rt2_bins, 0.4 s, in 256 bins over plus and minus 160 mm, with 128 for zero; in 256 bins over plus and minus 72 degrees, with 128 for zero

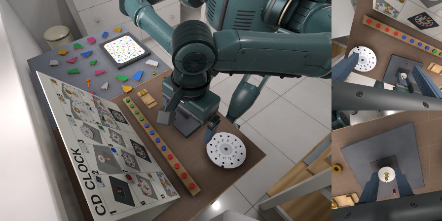R 412 73 812, 0 -1 -100, 17 98 -1, 33. L 533 175 954, 0 0 -100, 0 -100 0, 110. Base. Camera 719 321 1332, -38 -45 -81, -71 70 -6

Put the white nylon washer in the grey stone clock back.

0 127 128 116 128 128 128 190 128 128 128 128 128 128 0 128 128 128
